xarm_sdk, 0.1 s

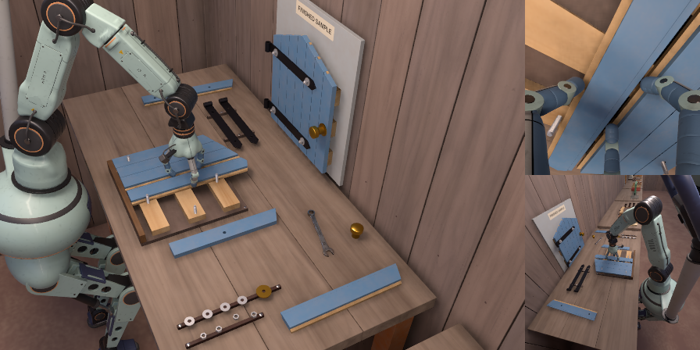R 323 -205 54, 0 1 -100, 0 100 1, 74, tips 0 -44 147, 39 22 146, -40 22 147. Base. Camera -29 -1363 1070, 35 68 -65, 89 -45 2
arm.set_servo_cartesian([322.9, -205.1, 53.6, 179.6, 0.1, 179.9])
arm.set_gripper_position(440)
arm.move_thumb(0.0, -44.3, 146.7)
arm.move_index(38.7, 21.8, 146.4)
arm.move_middle(-39.9, 22.0, 146.6)
base.move(0.0, 0.0, 0.0)

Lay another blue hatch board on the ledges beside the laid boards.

arm.set_servo_cartesian([322.9, -204.8, 53.3, 178.5, 0.1, 179.9])
arm.set_gripper_position(448)
arm.move_thumb(0.0, -44.6, 146.7)
arm.move_index(37.7, 21.8, 146.4)
arm.move_middle(-41.7, 23.0, 146.4)
base.move(0.0, -0.1, 0.0)
